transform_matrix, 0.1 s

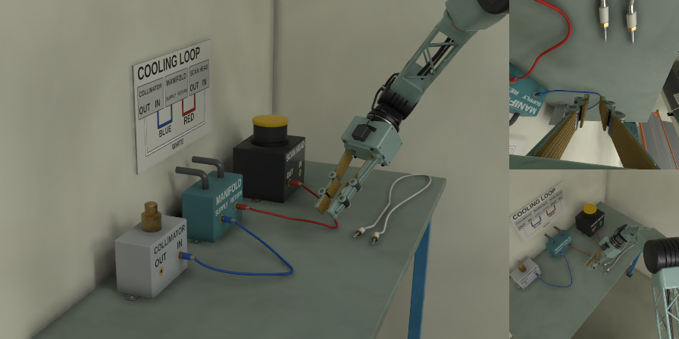R 810 -401 117, 32 66 -68, -90 43 -1, 28. Base. Camera 357 1280 787, 34 -88 -32, -93 -36 1
matrix: -0.289 -0.901 0.323 0.810 -0.610 0.434 0.663 -0.401 -0.737 -0.006 -0.675 0.117; gripper: 0.028
base: 0.000 0.000 0.000

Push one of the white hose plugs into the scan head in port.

matrix: -0.166 -0.971 0.174 0.772 -0.659 0.240 0.713 -0.449 -0.734 0.004 -0.679 0.115
